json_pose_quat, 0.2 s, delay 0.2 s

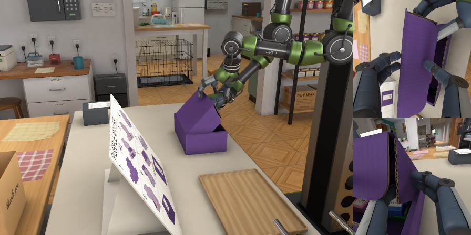R 530 -110 111, 96 26 -4, 26 -96 -5, 0, tips 0 -8 143, 12 6 143, -12 9 146. L 499 -21 171, 55 -31 -77, -81 1 -58, 43, tips 0 31 144, 12 -30 146, -12 -30 147. Base. Camera 876 1119 545, -20 -91 -36, -98 22 -1
{"right": {"position": [0.530, -0.110, 0.111], "rotation": [0.107, -0.717, -0.078, -0.684], "gripper": 0.000, "thumb": [0.000, -0.008, 0.143], "index": [0.012, 0.006, 0.143], "middle": [-0.012, 0.009, 0.146]}, "left": {"position": [0.499, -0.021, 0.171], "rotation": [0.109, -0.626, 0.703, -0.318], "gripper": 0.043, "thumb": [0.000, 0.031, 0.144], "index": [0.012, -0.030, 0.146], "middle": [-0.012, -0.030, 0.147]}, "base": [0.000, 0.000, 0.000]}

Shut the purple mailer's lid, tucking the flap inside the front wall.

{"right": {"position": [0.529, -0.109, 0.111], "rotation": [0.111, -0.721, -0.078, -0.680], "thumb": [0.000, 0.007, 0.136], "index": [0.012, -0.014, 0.130], "middle": [-0.012, 0.004, 0.143]}, "left": {"position": [0.506, -0.021, 0.167], "rotation": [0.128, -0.618, 0.699, -0.336], "gripper": 0.025, "thumb": [0.000, 0.012, 0.140], "index": [0.012, -0.016, 0.143], "middle": [-0.012, -0.016, 0.143]}}
